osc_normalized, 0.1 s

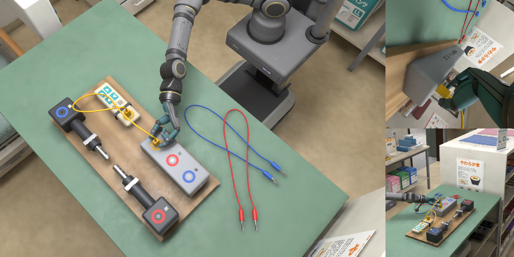R 692 72 97, 97 2 -24, -3 100 -6, 15, tips 13 20 104, 13 59 105, 6 37 62. Base. Camera 872 382 996, -29 -27 -92, -70 71 1

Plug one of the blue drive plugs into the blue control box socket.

[-0.039, 0.012, 0.111, 0.000, 0.000, 0.000, 0.64, 0.000, 0.000, 0.000, 0.000, 0.000, 0.000, 0.000, 0.000, 0.000, 0.000, 0.000, 0.000]
